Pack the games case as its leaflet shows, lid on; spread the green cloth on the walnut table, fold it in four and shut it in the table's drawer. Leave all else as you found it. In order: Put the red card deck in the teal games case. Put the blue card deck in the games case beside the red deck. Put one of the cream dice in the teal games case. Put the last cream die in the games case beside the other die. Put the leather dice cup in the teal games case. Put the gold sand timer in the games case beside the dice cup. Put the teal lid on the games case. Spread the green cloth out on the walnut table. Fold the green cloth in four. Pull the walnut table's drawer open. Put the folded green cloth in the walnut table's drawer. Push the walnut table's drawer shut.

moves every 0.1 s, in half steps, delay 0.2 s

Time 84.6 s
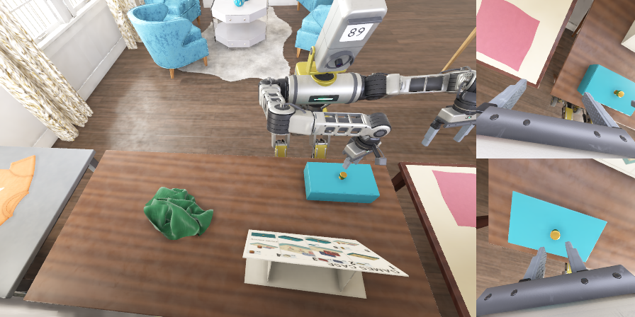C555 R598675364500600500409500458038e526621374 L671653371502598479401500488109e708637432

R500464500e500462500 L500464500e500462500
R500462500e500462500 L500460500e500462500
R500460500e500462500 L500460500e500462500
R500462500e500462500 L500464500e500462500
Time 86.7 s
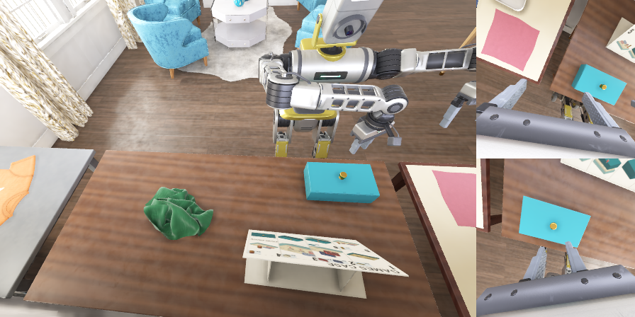C555 R595652364500600500408500460038e525596376 L668630370502598479400500491109e708612431

R498500499 L498500499 B484501458
B482501451
B480501445
B478501440
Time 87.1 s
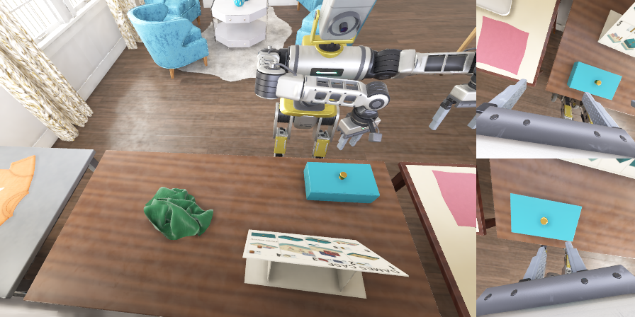C555 R585652369500600500404500471038e517596388 L659630366499598479400500502109e705612423

B477501436
R499500502 B475501431
B473502427
B472502424
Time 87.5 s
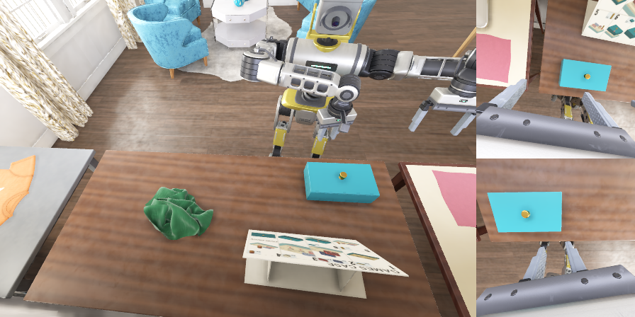C555 R570652380500600500401500489038e507596410 L641630363495598480402500521109e698612410

L500500500 B471502421
B470502419
B470503418
B470503417
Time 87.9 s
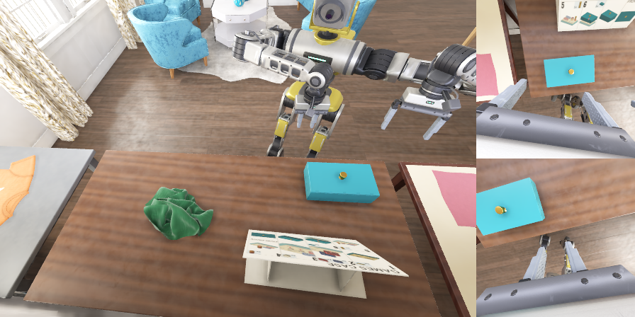C555 R554652397500600500401500513038e499596440 L619630363491598481410500543109e686612397

B469502417
B469502417
L499498502 B470502418
B471502420
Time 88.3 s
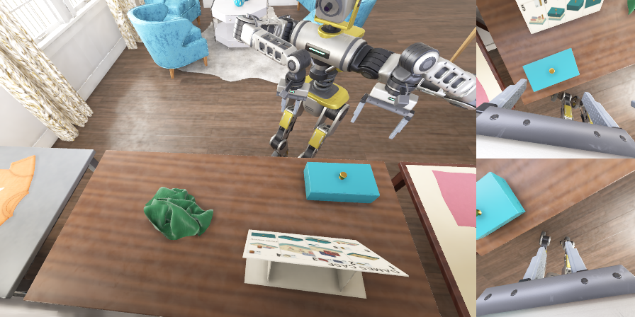C555 R542652419500600500407500538038e500596474 L597630370486598484423500564109e670612385

B472502423
B473502427
B474502430
L501500498 B476502434
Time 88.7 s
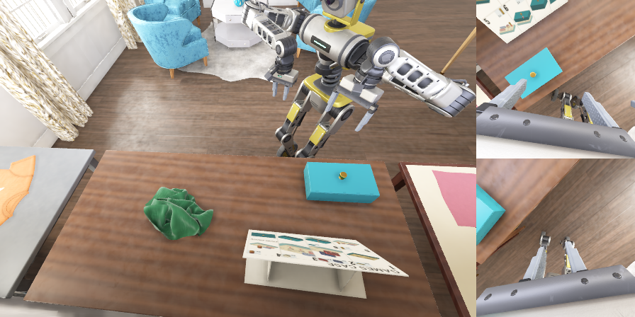C555 R535652442500600500419500559038e509596506 L577630381483598488441500581109e651611378

B478501439
L501500498 B480501445
B482501450
B484501456
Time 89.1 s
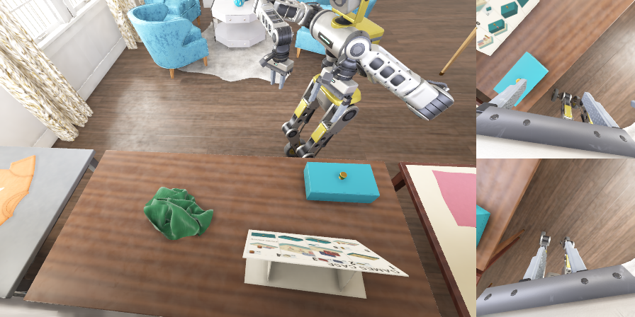C555 R535652461500600500432500573038e521596530 L564630393481598492458500591109e635611376

B486500463
B489500470
R501500498 B491500476
L501500498 B494500483
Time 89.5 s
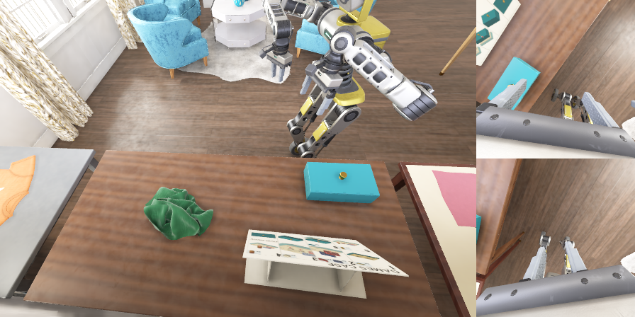C555 R536652473500600500442500582038e533596544 L557630402480598494470500595109e625612376

L504500497 B497500491
B500500497
B505500499
B511500498
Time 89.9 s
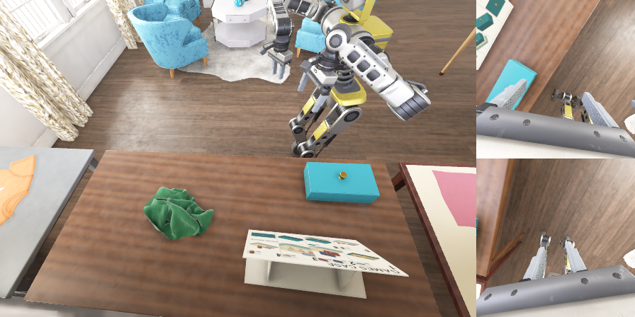C555 R537652477500600500446500584038e538596549 L555630406480598495474500597109e620612377

R498500499 B518500495
B524500493
B530500491
B535500490
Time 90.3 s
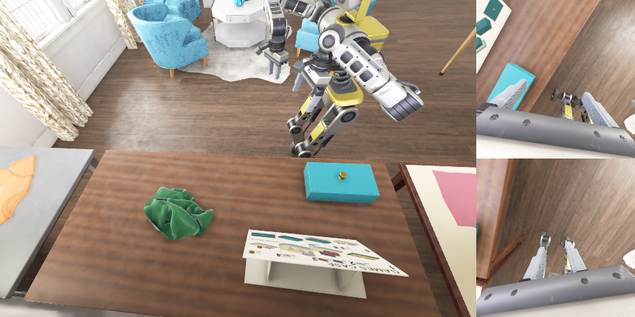C555 R531652477500600500447500585038e534596549 L548630406479598495475500597109e615612376

B541500488
B546499487
B551499485
B555499484
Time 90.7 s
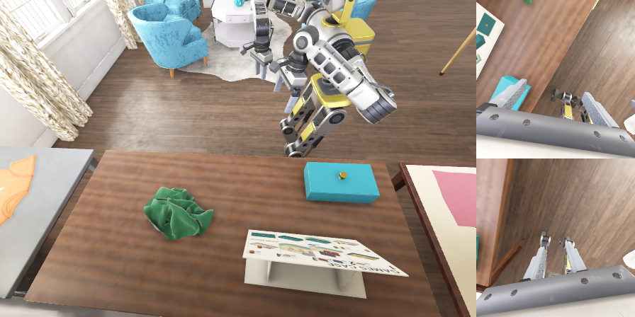C555 R514652478500600500449500586038e520596550 L529630406479598496478500598109e596612375

B558499483
B562499482
B565499481
B568499480
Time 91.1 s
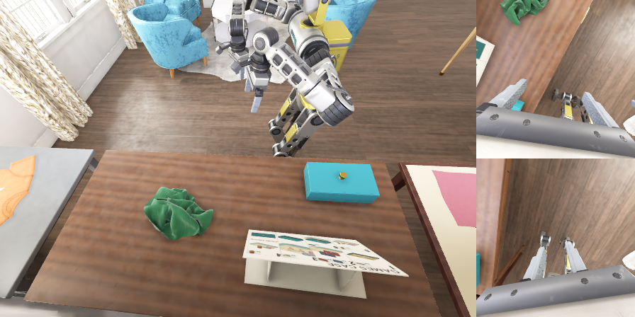C555 R488652482500600500454500589038e499596553 L499630409479598497483500599109e566612374

L497502501 B570499480
R499500502 B571498479
B572498479
B573499479
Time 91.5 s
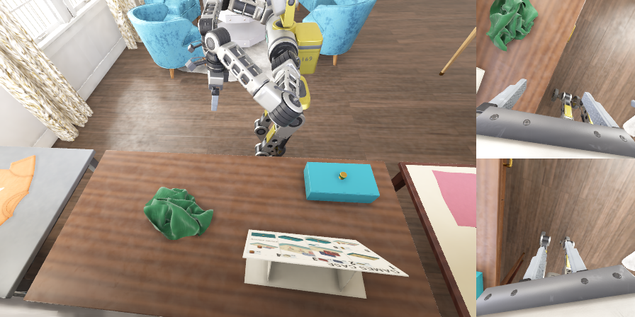C555 R457652487500600500459500591038e472596558 L463630414479598498489500599109e529612375

B573499479
L500500500 B572499479
B571498480
B569498480
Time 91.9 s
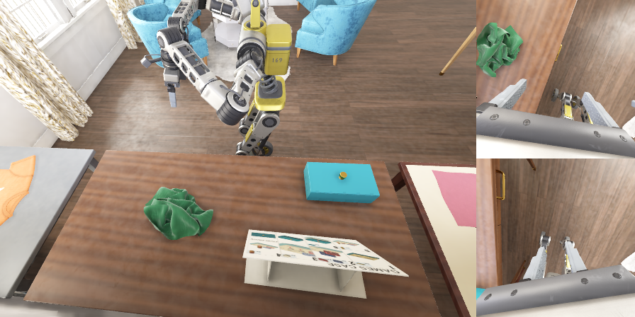C555 R424652496500600500465500594038e444596565 L425630422479598500496500600109e488612379

B566499480
B564499481
R501500498 B561499483
B557499484
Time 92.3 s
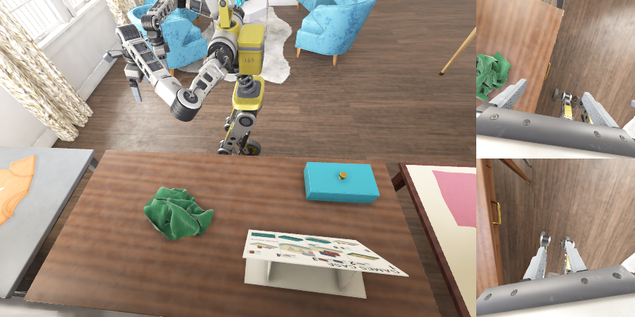C555 R394652505500600500471500596038e417596573 L391630432479598501502500600109e450612385

B552499485
B548500486
B544500487
L501500498 B539500488
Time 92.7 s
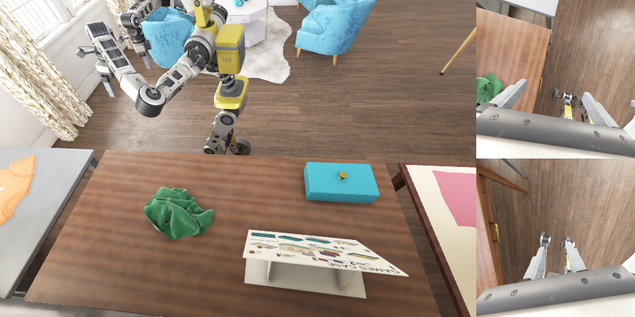C555 R370652514500600500476500597038e396596581 L363630441479598502507500600109e419612392

B533499490
B527499492
B521500494
B514500496
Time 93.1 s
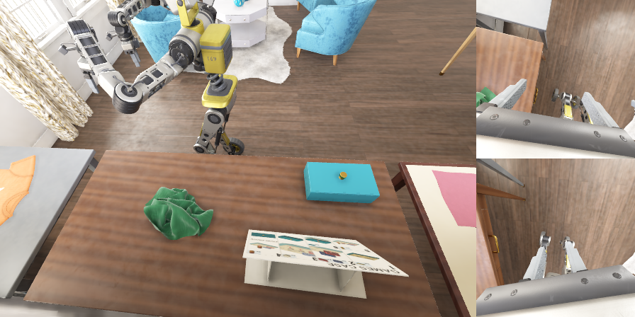C555 R354652521500600500479500598038e381596588 L345630448479598502510500599109e398612397

B508500498
hold
B502500504
B503500510
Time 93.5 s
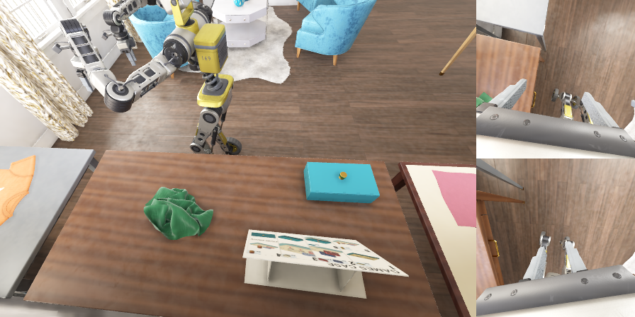C555 R348652524500600500480500598038e376596590 L339630451479598503511500599109e390612400

B505500516
B507500522
R501500498 L501500498 B509501529
B511501535
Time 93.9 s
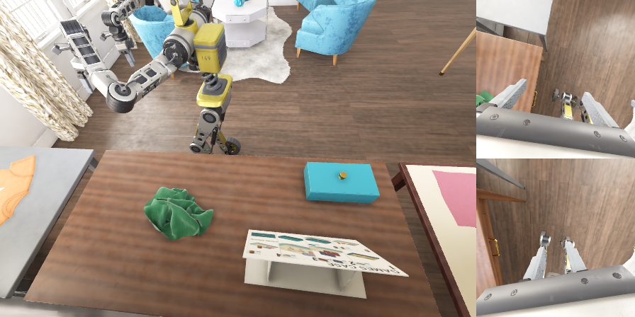C555 R347652521500600500477500597038e373596589 L340630447479598502508500600109e392612399

B513500540
B514500545
B516501550
L501500498 B517501555
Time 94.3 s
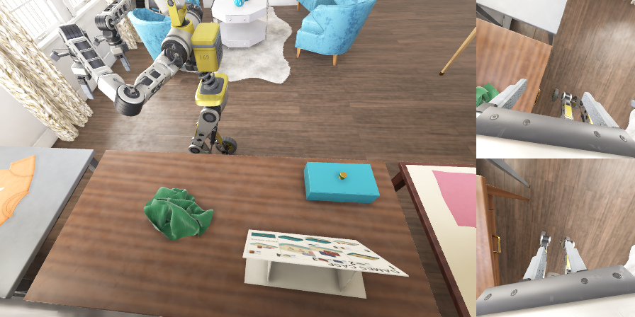C555 R343652511500600500466500594038e361596582 L344630437479598500497500600109e400612395

B519501560
B520501564
B521501568
B522502571
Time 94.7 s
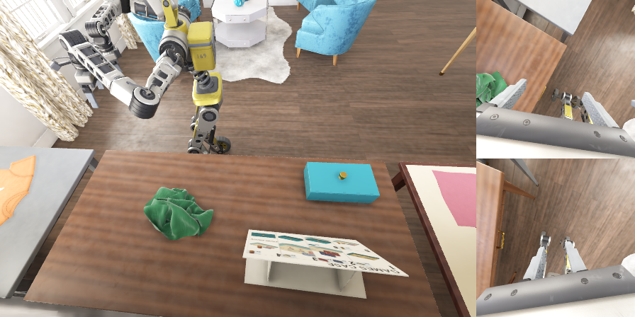C555 R338652495500600500450500587038e345596569 L352630422479598496479500598109e414612391

R501500498 B523502574
B524502577
B525502580
L502500501 B525502582
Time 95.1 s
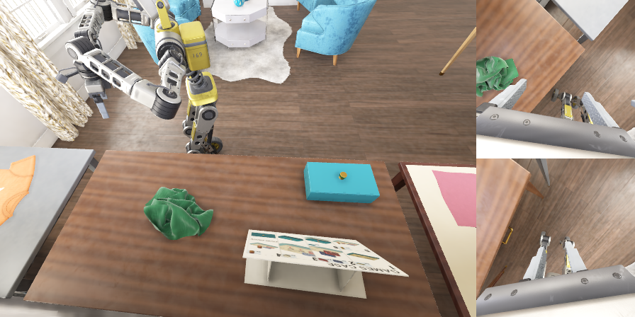C555 R336652474500600500432500574038e327596548 L365630406481598492458499591109e433612389

B525502583
B526502584
B526502584
B526502584
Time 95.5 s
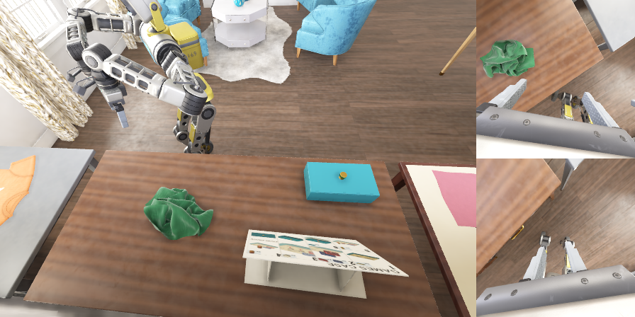C555 R340652450500600500416500554038e312596520 L385630392483598487437499578109e454612392

B526502584
B526502583
B525501582
B525501580
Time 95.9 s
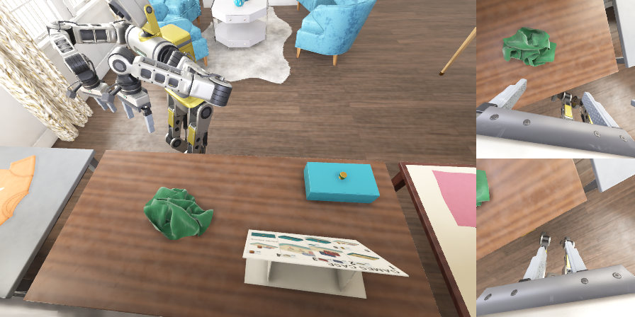C555 R350652427500600500405500531038e305596488 L408630383487598483419499559109e475612401

B524502578
B523502575
B522502572
B522501568
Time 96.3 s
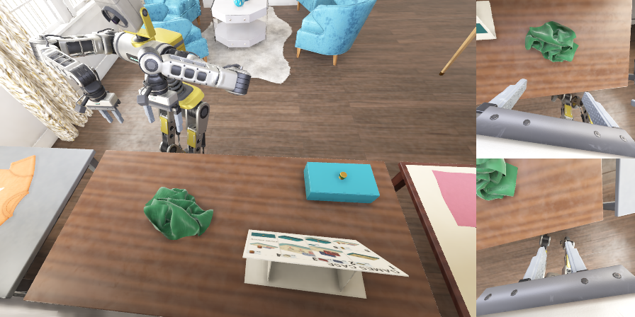C555 R364652409500600500400500507038e306596457 L431630380492598481407500538109e492612414

B520501565
B519501561
L500500500 B517501556
B516501551
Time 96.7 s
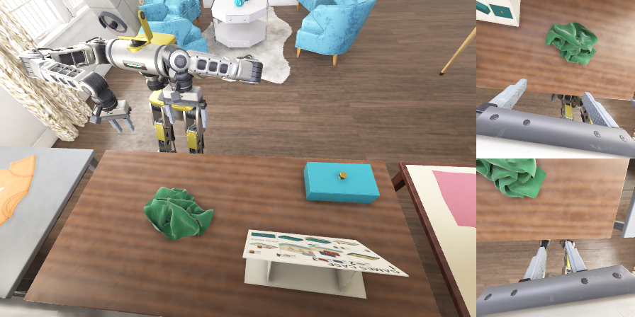C555 R379652396500600500401500487038e313596431 L451630382496598479402500518109e504612428

B514500546
B513500540
B511500535
R498500499 B509501529
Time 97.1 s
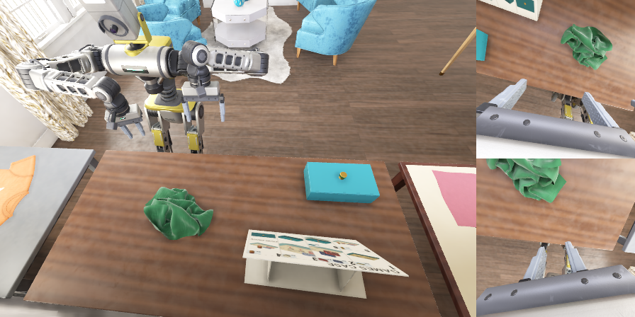C555 R392652390500600500404500472038e322596412 L465630386499598479400499503109e511612440

B507500524
L498500499 B505500517
R497500501 B504500511
B502500505
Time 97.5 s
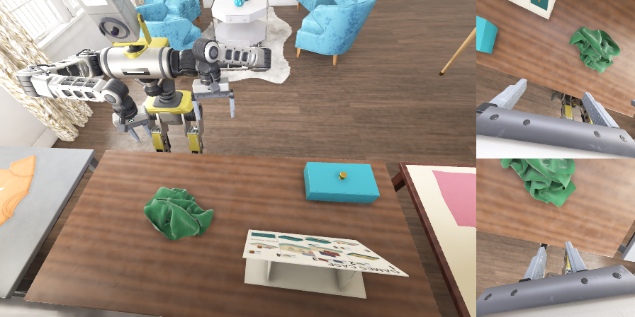C555 R399652386500600500407500464038e328596402 L472630389501598479400499494109e514612447

hold
hold
hold
hold
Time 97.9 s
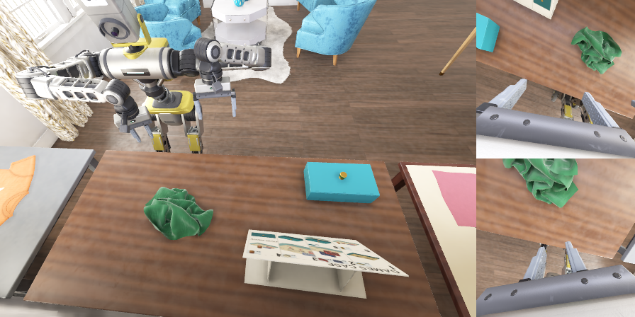C555 R400652386500600500407500462038e329596400 L473630390501598479400500493109e514612449

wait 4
L496502498501498503500
L488504496501496507500
L480504495501494512500
L473506491500492518500
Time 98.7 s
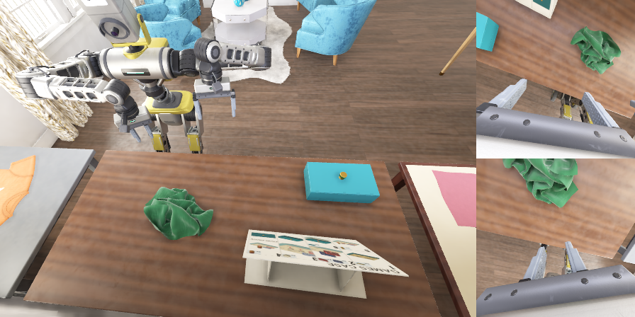C555 R400652386500600500407500463038e329596400 L473630389500598479400498492109e514612449

L463508488500488522500
L457508488503484526500
L448506488506482532500
L443504485507478539500
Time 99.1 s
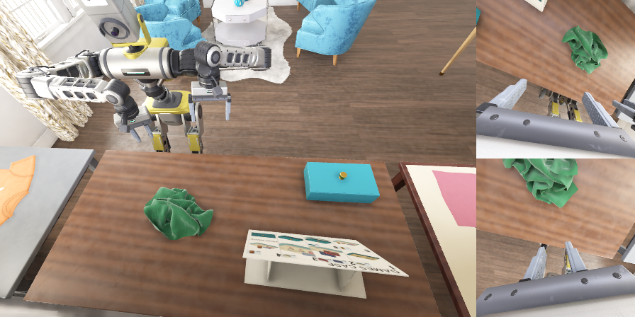C555 R400652386500600500407500463038e329596400 L466632387488597480403484484109e514612448

L436500484510474543500
L431496481514468547500
L428490480521464553500
L427484477525460557500
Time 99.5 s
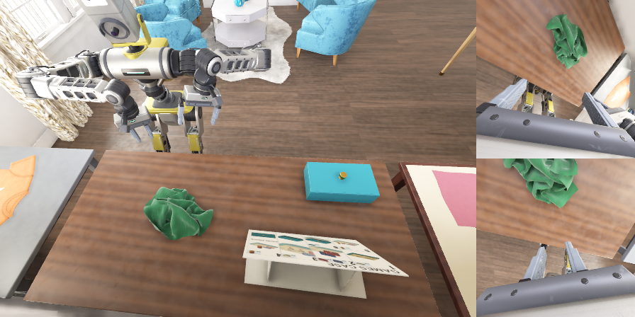C555 R400652386500600500407500463038e329596400 L453632384463591482416459465109e514612447

L429476471531456560500
L433470464538452563500
L439464456545448567500e497496492
L449458446552444571500
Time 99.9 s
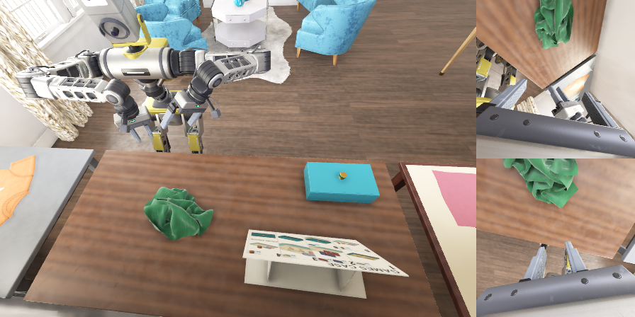C555 R400652386500600500407500462038e329596400 L437628379433572484454442432109e513612444

L463456435557440573500
L480460423565438575500
L497466411571436578500
L518476402573434581500
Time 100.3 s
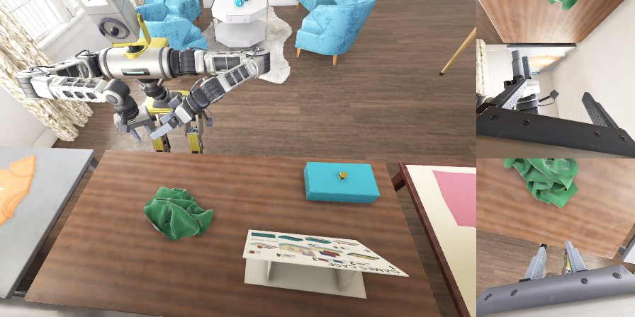C555 R400652386500600500407500462038e329596400 L426620367412539472516470406109e512612442

L539490394577434583500
L557508390582432588500
L568528391584432591500
L569542398585436594500
